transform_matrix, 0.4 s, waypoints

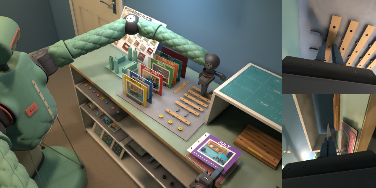R 1047 -145 886, 58 82 0, 13 -10 -99, 1. L 984 386 847, 0 0 -100, -51 -86 0, 19. Base. Camera 822 -704 1758, -14 73 -67, 98 20 1
right matrix: 0.806 0.131 0.577 1.047 -0.569 -0.095 0.817 -0.145 0.162 -0.987 -0.002 0.886; gripper: 0.001
left matrix: 0.859 -0.512 -0.001 0.984 -0.512 -0.859 0.000 0.386 0.000 0.000 -1.000 0.847; gripper: 0.019
base: 0.000 0.000 0.000

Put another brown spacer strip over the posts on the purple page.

right matrix: 0.812 0.122 0.570 1.047 -0.564 -0.084 0.821 -0.144 0.148 -0.989 0.000 0.862; gripper: 0.000
left matrix: 0.781 -0.624 -0.002 0.961 -0.624 -0.781 -0.002 0.349 0.000 0.003 -1.000 0.885; gripper: 0.000
